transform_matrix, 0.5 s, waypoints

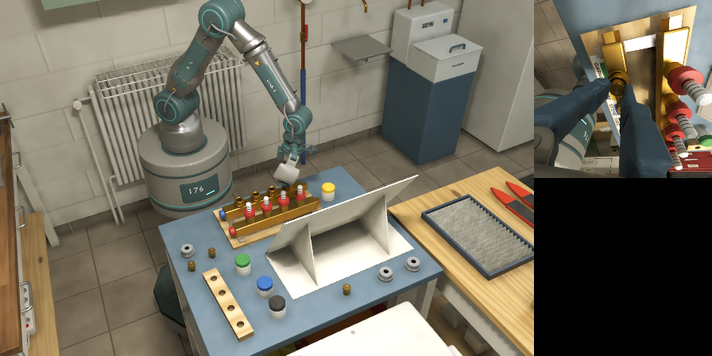R 393 240 952, -8 -15 -98, 88 -48 0, 21. Base. Camera 1512 -313 1973, -72 31 -63, 43 90 -5
matrix: 0.475 0.876 -0.082 0.393 0.862 -0.482 -0.153 0.240 -0.174 0.002 -0.985 0.952; gripper: 0.021
base: 0.000 0.000 0.000

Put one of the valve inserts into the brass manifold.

matrix: 0.475 0.876 -0.084 0.394 0.862 -0.483 -0.153 0.240 -0.175 0.001 -0.985 0.952; gripper: 0.031
